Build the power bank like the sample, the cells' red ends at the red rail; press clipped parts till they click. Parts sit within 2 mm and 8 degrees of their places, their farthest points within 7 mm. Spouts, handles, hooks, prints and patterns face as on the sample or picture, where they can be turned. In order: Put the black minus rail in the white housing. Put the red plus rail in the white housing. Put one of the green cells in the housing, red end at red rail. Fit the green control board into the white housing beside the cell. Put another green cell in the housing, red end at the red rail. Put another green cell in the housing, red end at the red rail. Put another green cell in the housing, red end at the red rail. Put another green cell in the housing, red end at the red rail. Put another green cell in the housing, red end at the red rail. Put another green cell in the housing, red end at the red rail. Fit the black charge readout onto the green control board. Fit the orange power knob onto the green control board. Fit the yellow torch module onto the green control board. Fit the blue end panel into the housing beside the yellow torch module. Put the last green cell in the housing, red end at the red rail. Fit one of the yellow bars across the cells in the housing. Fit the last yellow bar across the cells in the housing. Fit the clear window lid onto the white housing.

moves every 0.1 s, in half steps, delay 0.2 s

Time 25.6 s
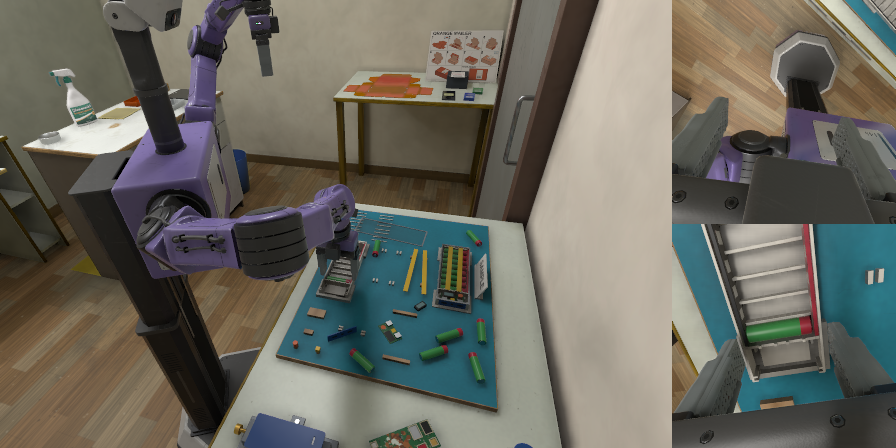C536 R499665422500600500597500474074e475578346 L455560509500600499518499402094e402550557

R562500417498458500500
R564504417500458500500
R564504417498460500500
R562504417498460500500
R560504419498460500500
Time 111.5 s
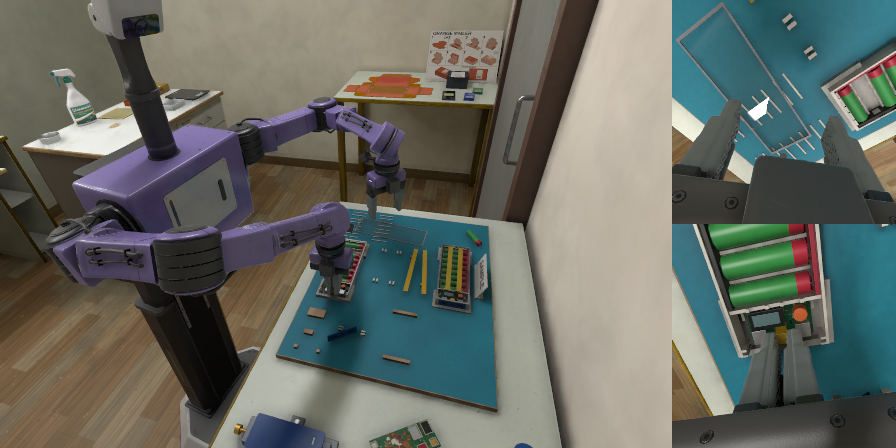C536 R494672414500600500595500470008e446587351 L532650467500600500409500458073e490601540

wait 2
R500506500
R500512500
R500518500
R500524500
R500530500
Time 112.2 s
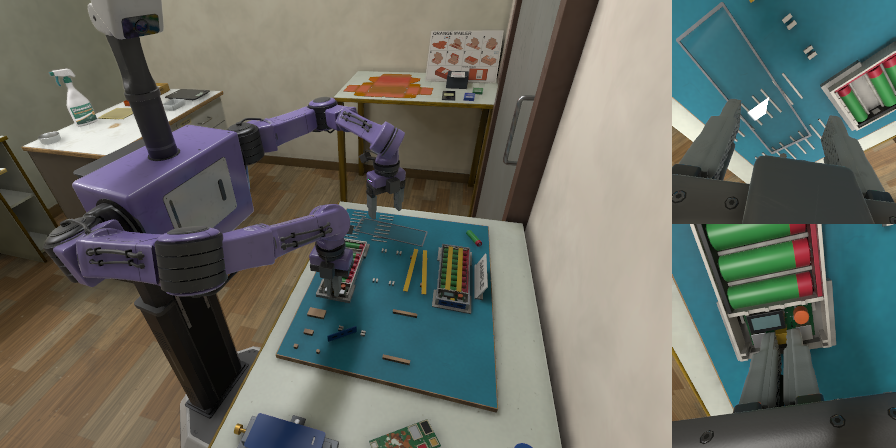C536 R494673414500600500595500470008e446587351 L531650467500600500409500458073e490601540

R500534500
hold
R502532499
R502518499
R502502499
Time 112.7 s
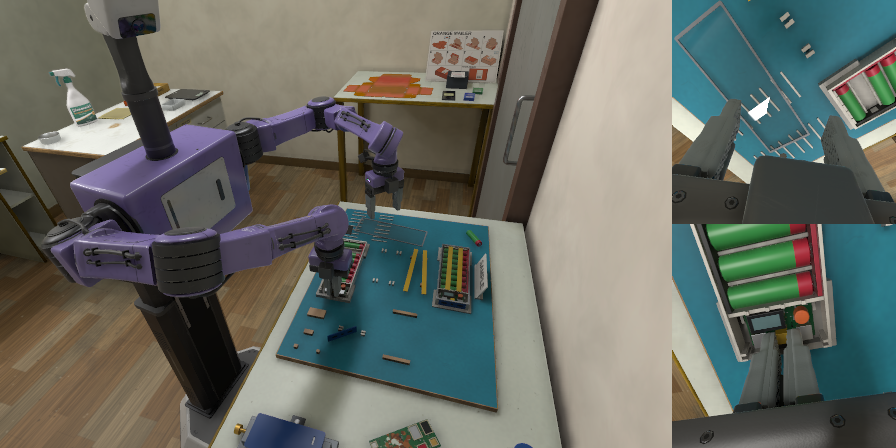C536 R494673414501600501595499470008e446587351 L531650467500600500409501458073e490601540

R500500500
hold
R500500500
hold
hold
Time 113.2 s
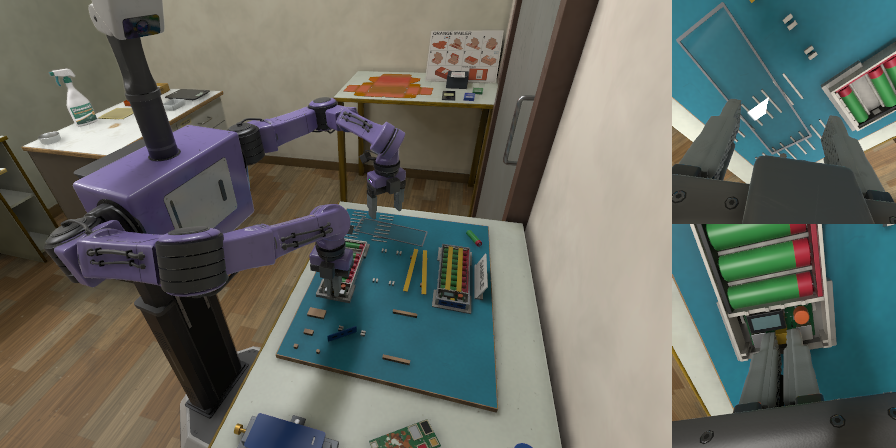C536 R494673414500600500595500470008e446587351 L532650467500600500409500458073e490601540

R500500500500500500510
R500500500500500500506
hold
hold
R500496500
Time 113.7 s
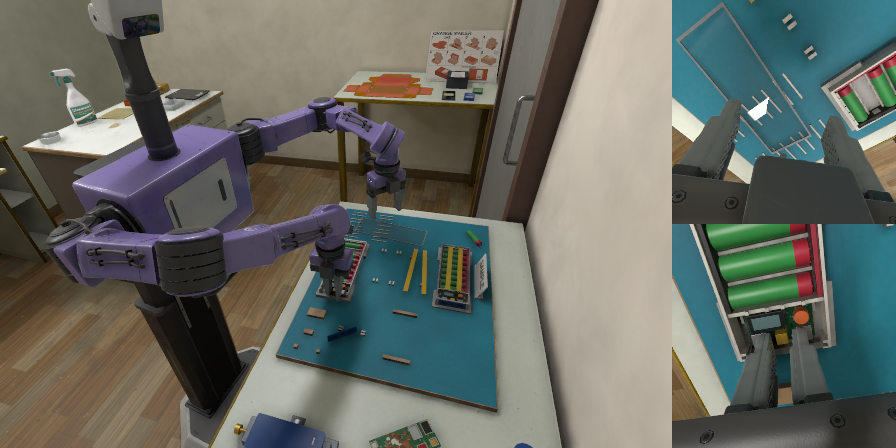C536 R494673414500600500595500470014e446587351 L532650467500600500409500458073e490601540

R502478499
R502460493500506500500
R504450468500528500500
R507456437500554500500
R514470410500574500500
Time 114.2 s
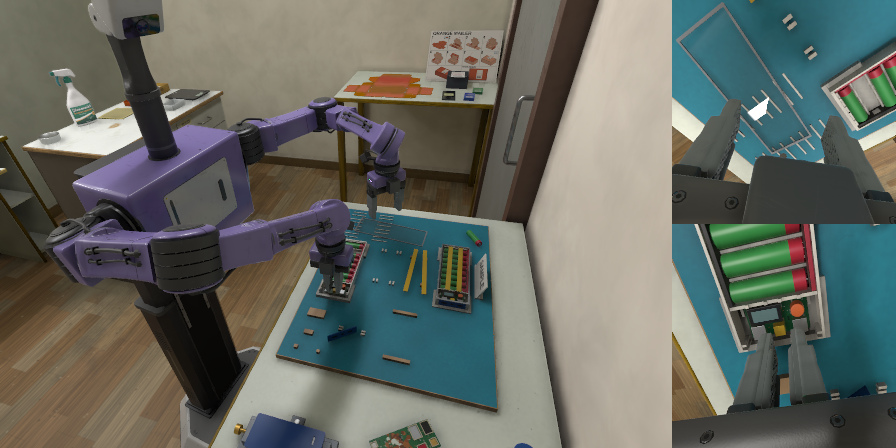C536 R494667412500600500594500465014e445584350 L532650468500600500409500458073e490601540

R513488400501582502500
R514498402500582500500e467496454
R514502410500576500500
R511502426500564500500
R508502441500550500500
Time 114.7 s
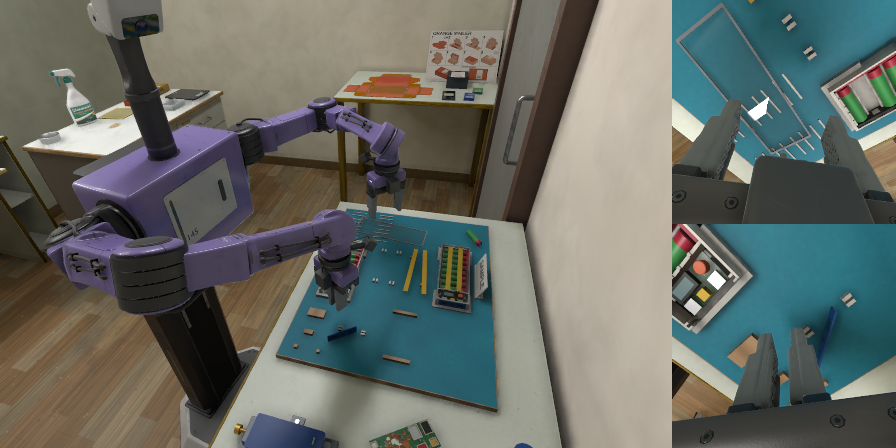C536 R497663390500600501556500417014e437582338 L532650467500600500409500458073e490601540

R505502465498530501500
hold
R500500497
R500500500500500500500
hold
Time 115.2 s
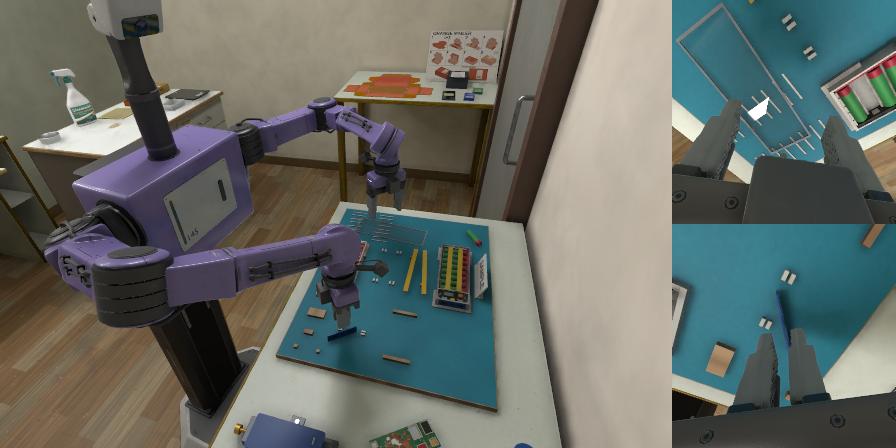C536 R499663383500600500535500406014e434583335 L532650467500600500409500458073e490601540

R500504500
R500520500
R498540501
R498548501
R500540500499502498500
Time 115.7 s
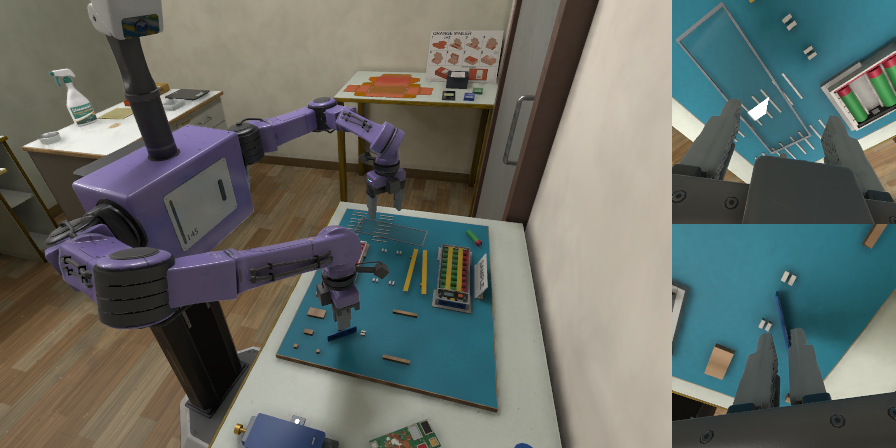C536 R498667383500600501535501406014e435584335 L532650467500600500409500458073e490601540

R500524500
hold
hold
hold
R500500500
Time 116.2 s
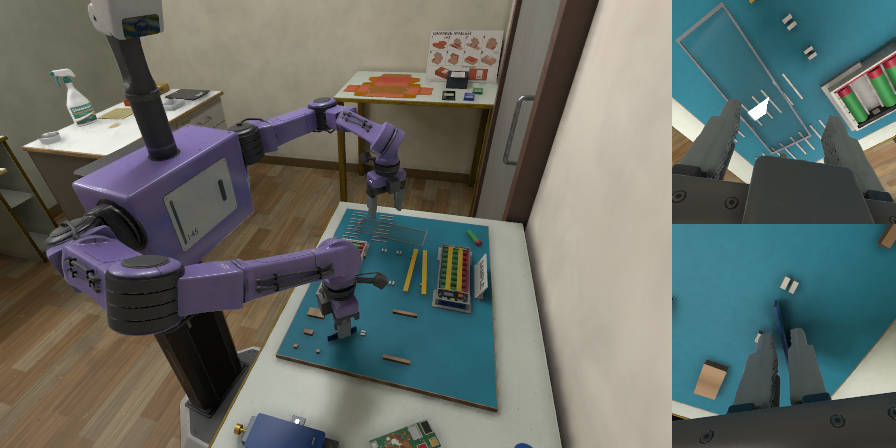C536 R498672383500600500534500406014e436587335 L532650467500600500409500458073e490601540

R500500500500500500486
hold
hold
hold
R500496500
R500476500
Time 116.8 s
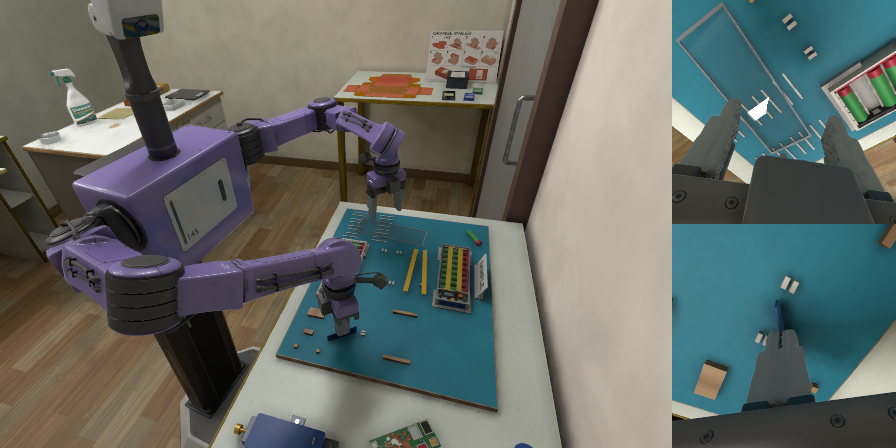C536 R498672383500600500534500406001e436587335 L532650467500600500409500458073e490601540

R499450506500504500500
R493436535500522500500
R488436570500542500500
R482458603500560500500
R481482618501570502500
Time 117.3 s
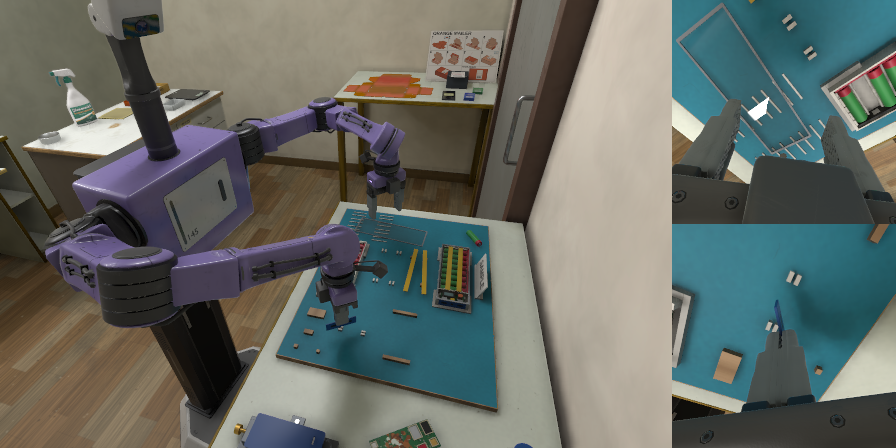C536 R498664386500600500526500403001e435583336 L532650467500600500409500458073e490601540

R483504613501570502500
R487516597500560500500
R490526563500540500500
R493532532502520499500
R498524510502508499500
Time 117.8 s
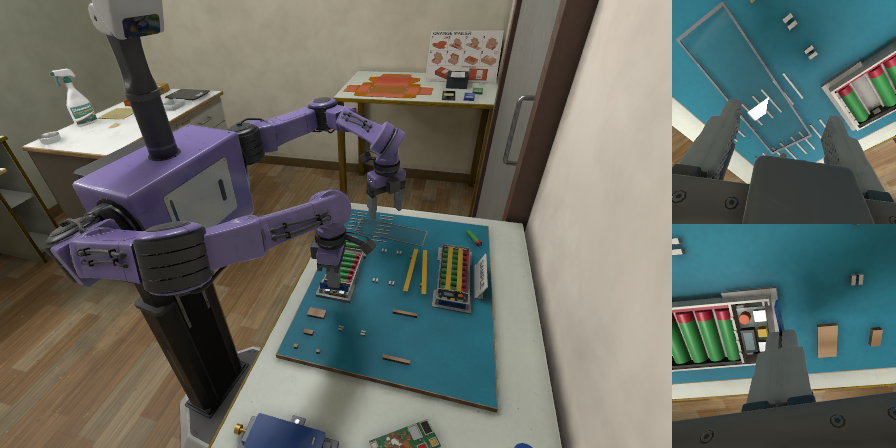C536 R494662412500600499474499403001e444583349 L532650468500600500409500458073e490601540

R498512501
hold
hold
hold
R500502500
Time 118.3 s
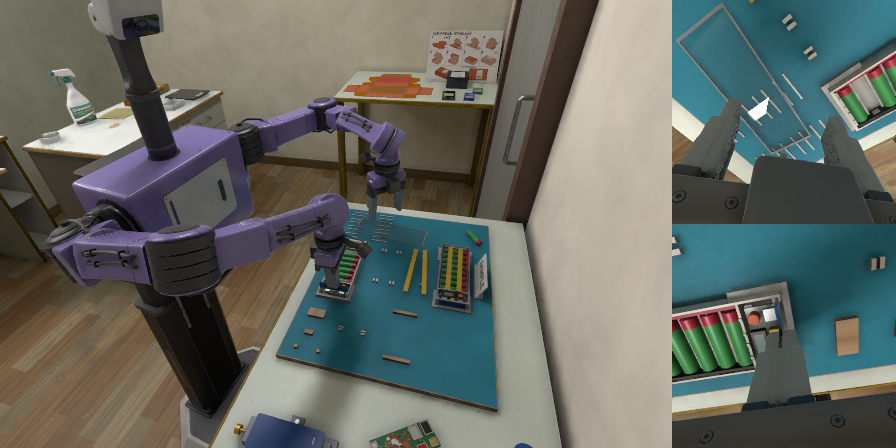C536 R494665413500600500470500404001e445585350 L532650467500600500409500458073e490601540

R500506500
R500508500
R502506499
R502504499
R499502498
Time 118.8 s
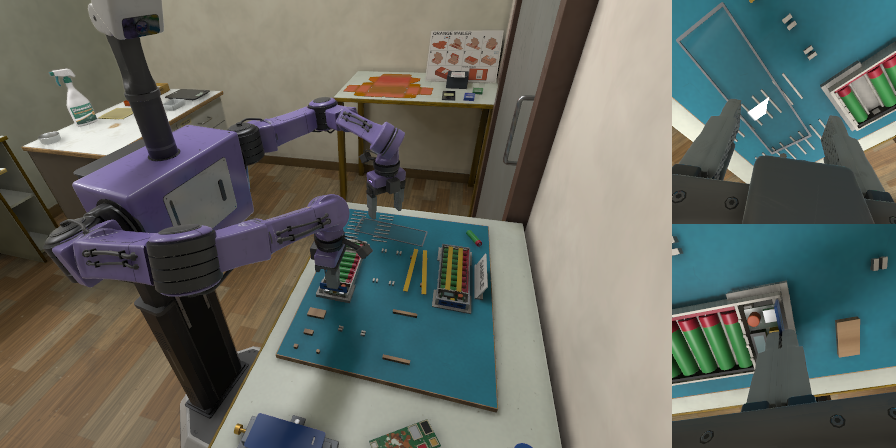C536 R494666413500600500471500404001e445585350 L532650467500600500409500458073e490601540

R497502500
R497502503
R500502503
R501500502
hold
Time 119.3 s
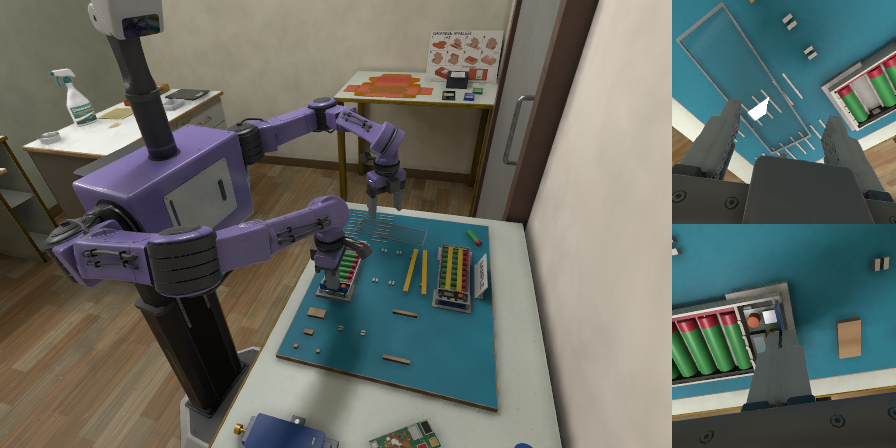C536 R494667413500600500471500404001e445585350 L532650467500600500409500458073e490601540

R502500499
R499502498
R499506498
R499508498
R500510500
R500512500
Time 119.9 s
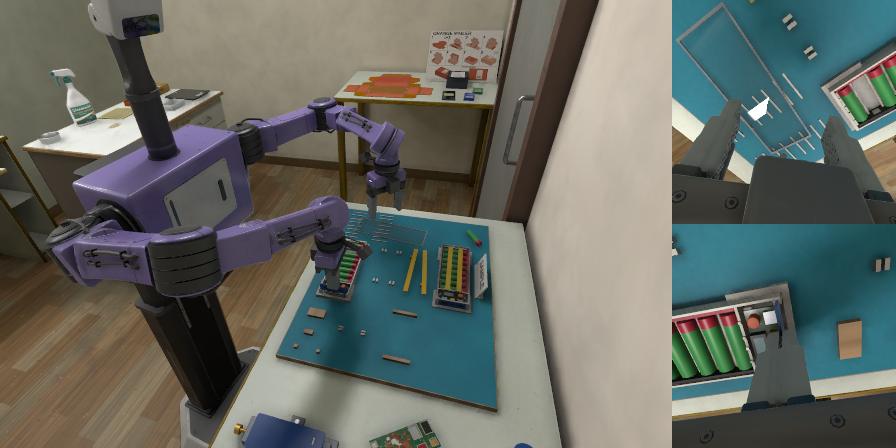C536 R494667413500600500471500404001e445586350 L532650467500600500409500458073e490601540

R500514500
R500514500
R500514500
R500510500
R500506500
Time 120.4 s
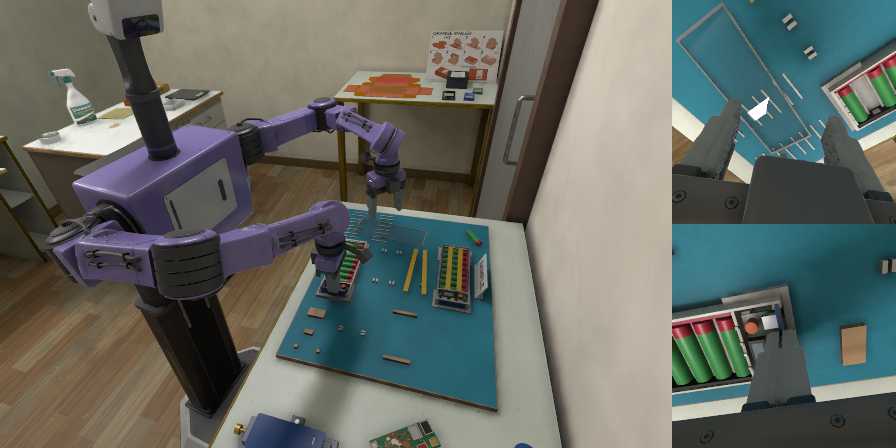C536 R494670413500600500471500404001e446587350 L532650467500600500409500458073e490601540

hold
hold
hold
R500500500501500502510
R500500500501500502509
hold
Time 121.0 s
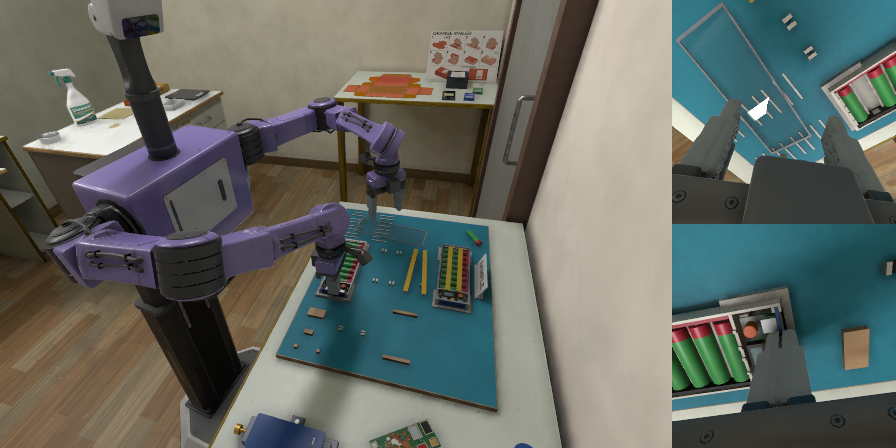C536 R494672413500600500471500404001e446588350 L532650467500600500409500458073e490601540

hold
R497486497 L518502500502514499500
R495462494 L551508499507540496500e524510472
R487446472 L584512498513564494500e535514455
R473444439 L605514495516580492500e542516444
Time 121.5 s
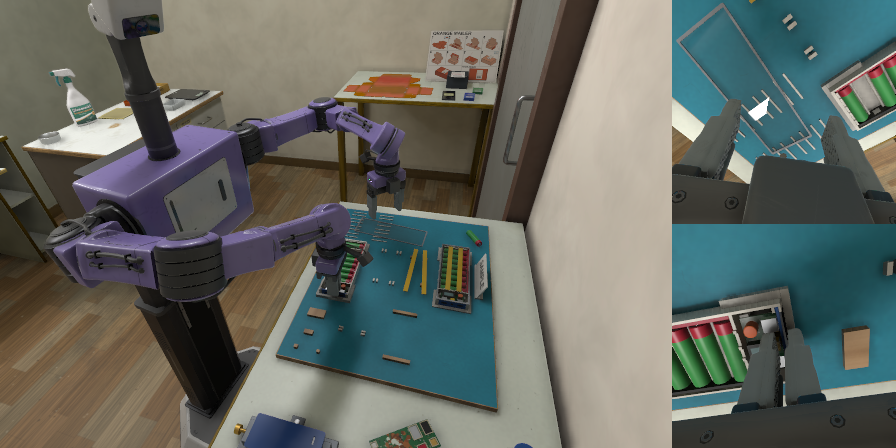C536 R494670413500600501471500404010e445587349 L534651468501600501407501463073e491602538

R460454408 L617514493518588490500e538518437
R450466393 L621514492518592490500e536520436
R445474387 L619514492518592490500e534524432
R445478387 L620514494519592489500e527524436
R446480386 L621516495519592489500e526522431
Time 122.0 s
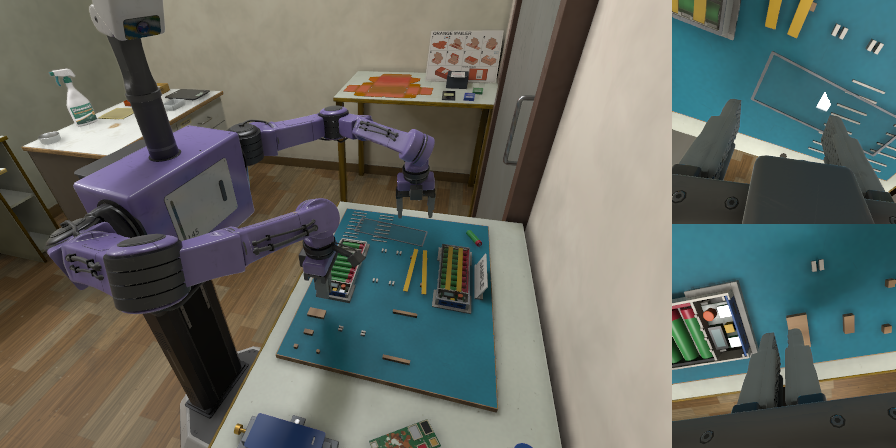C536 R486659396500600501471501404010e431580333 L559654466510599510404507528073e500606524

R446482386 L623516494518594487500e523522431
R445480384498500501500 L619516492517590489500
R445480384 L613516492517586489500
R446480386 L593522493514572491500
R449482392 L566530495509550492500
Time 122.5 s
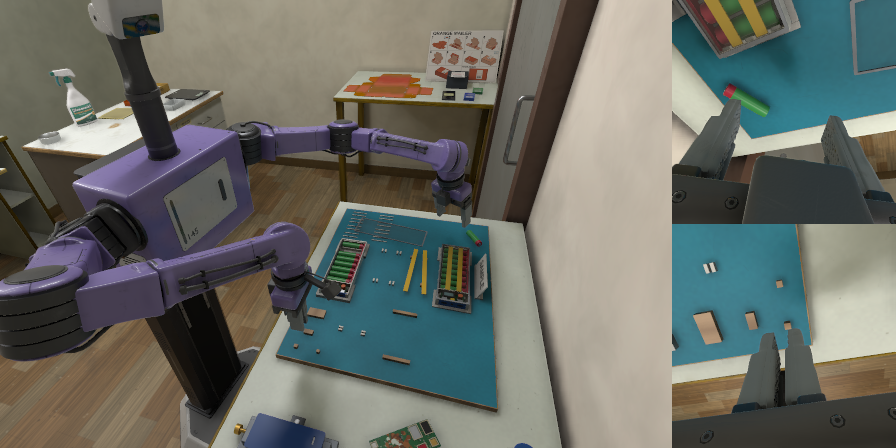C536 R474655370500600501471501404010e407578318 L586658465524596511448504585073e505610506

R453484404 L539530496505530493500
R460486418
R471490443 L506506501
R486494470
hold
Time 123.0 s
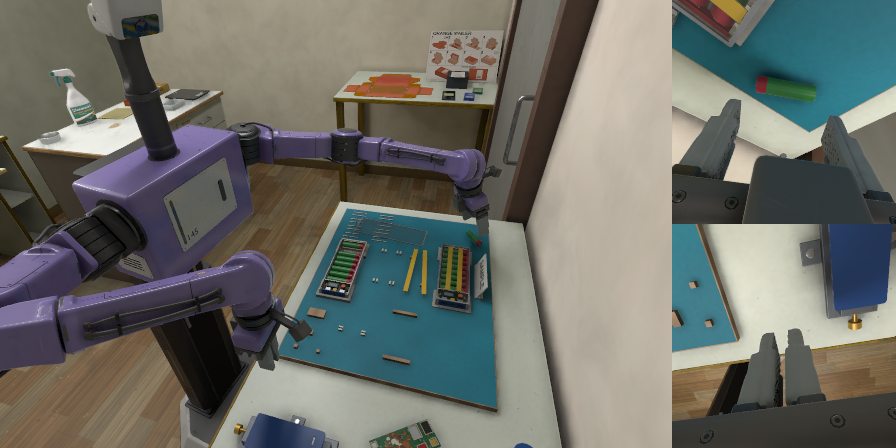C536 R463651348501600501471501404010e387581312 L598664464531595508477500597073e506611499

hold
hold
hold
L502522499
L502544499
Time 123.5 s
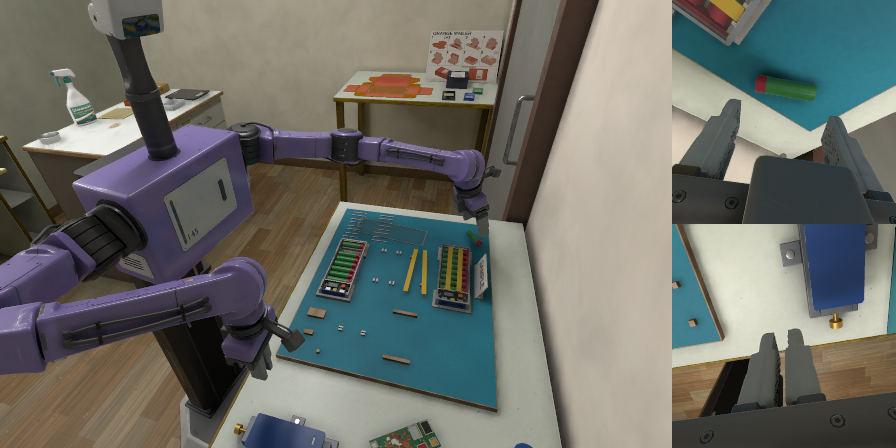C536 R462650345500600500471500404010e386581312 L598664464531595508476500597073e506611499

L502556499
L502546499
L500528500500502500500
hold
hold
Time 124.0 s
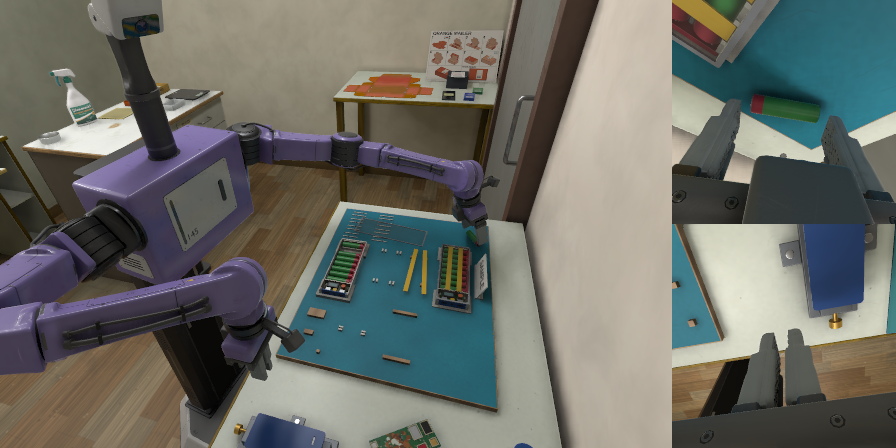C536 R462650345500600500471500404010e386581312 L598673464531595508476500597073e506615497

hold
hold
L500500500500500500479
hold
hold
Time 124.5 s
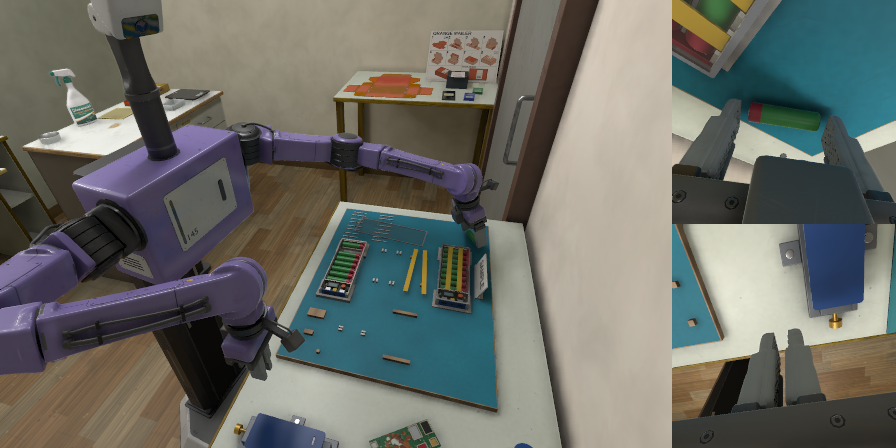C536 R462650345500600500471500404010e386581312 L598674464531595507477500597072e506615497

hold
L500496500e497508500
L500476500
L497454500500498500500
L483428498500494500500
L462418498497488503500
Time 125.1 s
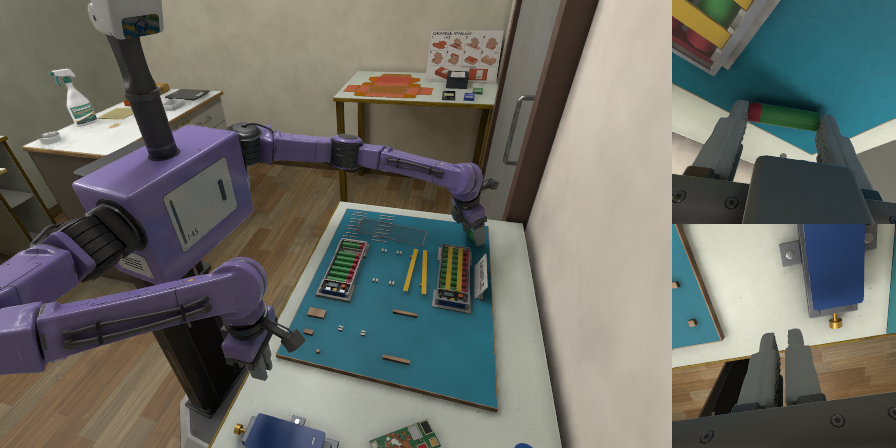C536 R462650345500600500471500404010e386581312 L598671464531595507477500597061e506614498

L428432495494478505500
R498500501 L400458492492468509500e486492574
L383486491492462512500e481500574
L377500490492460512500e478500568
L376508489490460513500e481496558
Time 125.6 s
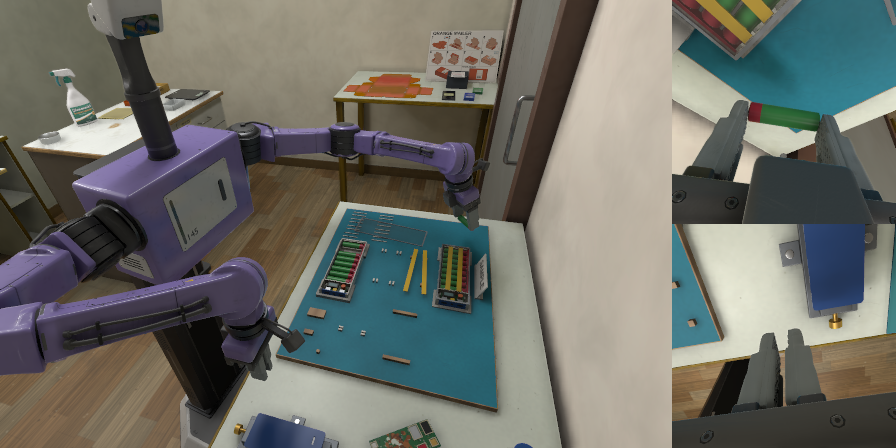C536 R462650345500600500471500404010e386582312 L584657462528596508462503593061e504611513

L375510487490460513500e480492554
L375510487490460513500e479494549
L375508487492460512500
L373508489490460513500
L375506487490460513500
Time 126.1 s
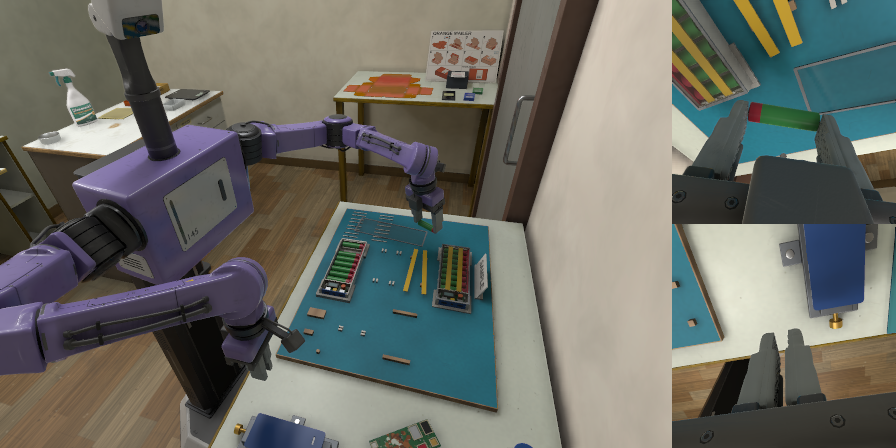C536 R462650345500600500471500404010e386581312 L556658460518598508435505576061e499609526

L375508487490460513500
L375508487492460512500e480498532
L376510489492460512500
L380510488491460511500
L393516488491464511500
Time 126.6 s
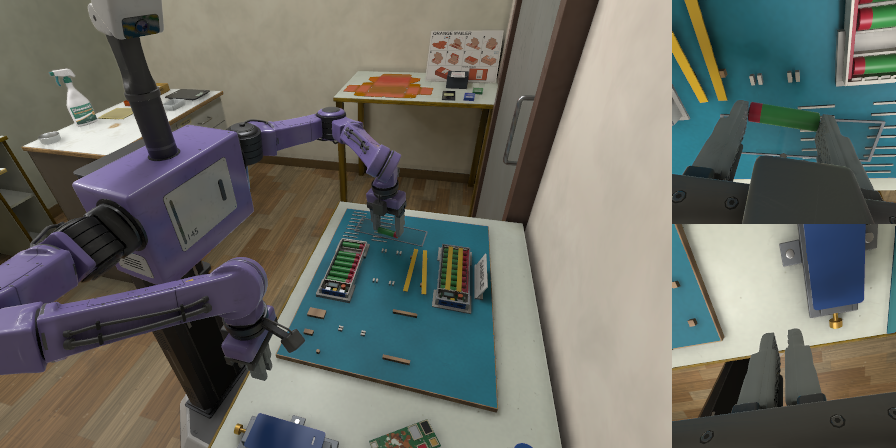C536 R462650345500600500471500404010e386581312 L527660457507600505414504551061e494607534

L410522489492470509500
L442528493496482508500
L471530496498490504500
L490524498
L497512500
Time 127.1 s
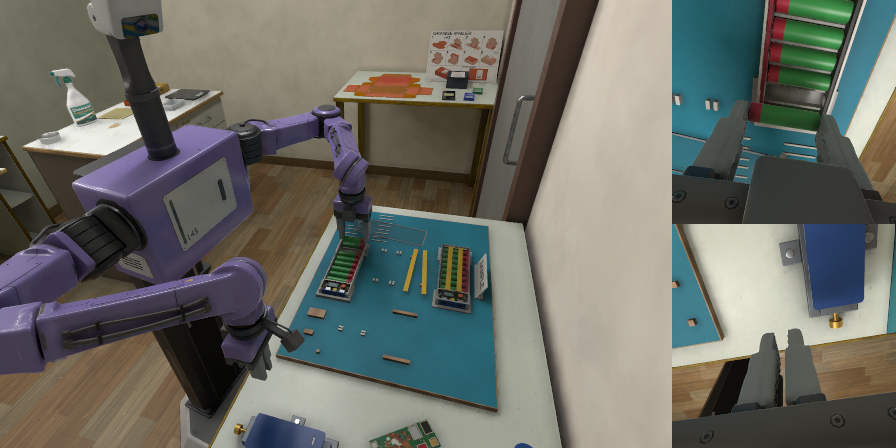C536 R462650345500600500471500404010e387581312 L508663455501600500405501531061e492607537

hold
hold
hold
L500508500
L497518500
